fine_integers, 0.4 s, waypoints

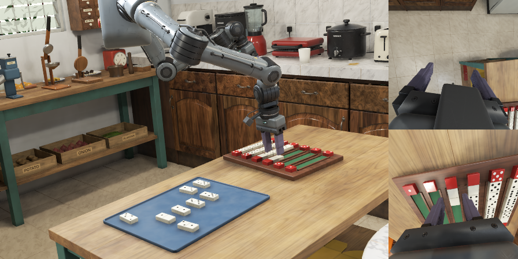R 444 -434 884, 10 5 -99, -49 87 -1, 44. L 580 255 1058, 41 7 -91, 33 -94 7, 94. Base. Camera -57 -2026 1434, 14 95 -27, 98 -17 -8
44426,-43406,88394,-7697,29291,286,4393,57991,25534,105760,-30196,-5448,-6724,9400,0,0,0

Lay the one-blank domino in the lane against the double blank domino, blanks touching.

34241,-50851,89346,-13758,27367,557,4391,57963,25529,105741,-30194,-5449,-6719,9400,-10,-6,-1
